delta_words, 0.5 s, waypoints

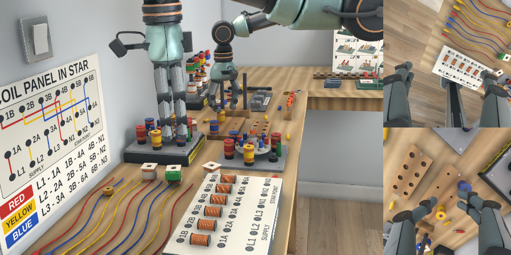R 85 392 1336, 0 100 -1, -91 -1 -42, 37, tips 0 -28 146, 12 27 147, -12 27 146. L -46 206 664, 0 100 0, -13 0 99, 126, tips 0 75 145, 12 -74 147, -12 -74 147. Base. Camera 1288, -2 32 95, 100 5 0

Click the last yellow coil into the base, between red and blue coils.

R left 7 down 25 away 67 cw 6 open 1t500500500i500500500m500500500 L right 0 B500500500
